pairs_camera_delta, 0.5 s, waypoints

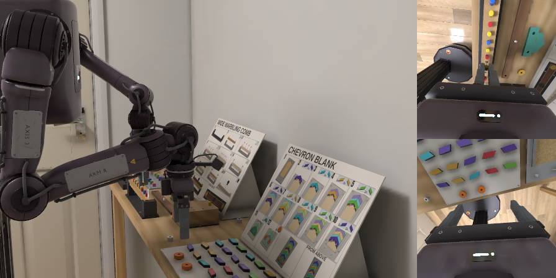R -64 201 1237, 1 99 17, 17 16 -97, 110. L -216 140 1752, 2 99 17, 95 -7 32, 8. Base. Camera 531, -1 -99 -17

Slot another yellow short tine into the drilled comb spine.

R: position x=+0 y=+0 z=+0 rotation rx=+0.0 ry=+0.0 rz=-0.1 | L: position x=+1 y=+20 z=+4 rotation rx=-0.1 ry=+0.0 rz=+0.1 grip=-8 | base forward=+0 left=+0 turn_left=+0.0
